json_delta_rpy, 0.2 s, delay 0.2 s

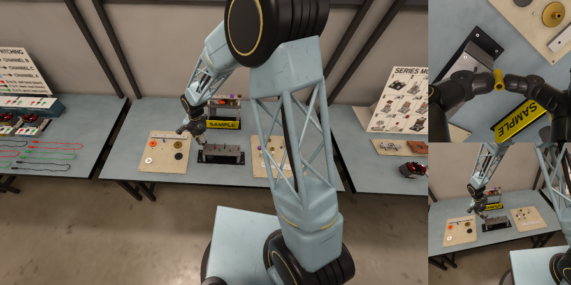R 537 403 1033, 5 6 -100, 69 72 8, 7, tips 0 -17 157, 30 101 174, 0 13 160, -30 100 175. Base. Camera 11 216 1791, 56 10 -82, 17 -99 0

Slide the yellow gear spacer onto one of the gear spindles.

{"arm": {"position": {"x": 1.0, "y": -43.5, "z": 11.0}, "rotation": {"roll": 0.2, "pitch": 0.0, "yaw": -10.4}, "grip": 0.00}}
